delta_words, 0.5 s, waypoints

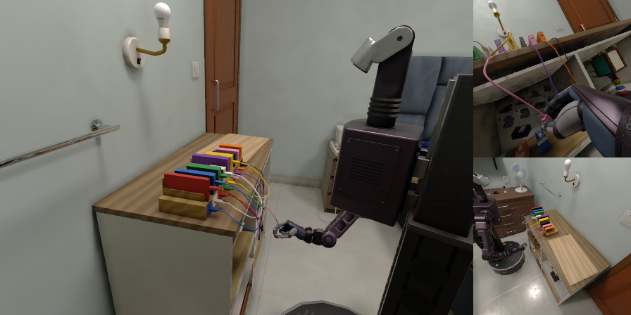R 180 631 837, -92 20 -35, -40 -34 85, 8, tips 13 26 104, 21 46 106, 5 47 105, -8 35 48, -18 35 43. Base. Camera 1214, 1 34 94, 100 -3 0

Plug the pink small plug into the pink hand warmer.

R right 18 up 73 near 11 tipaway 21 ccw 34 tipleft 4 close 8t502517494i497491497m500493497r500501499l500500500 B500500500
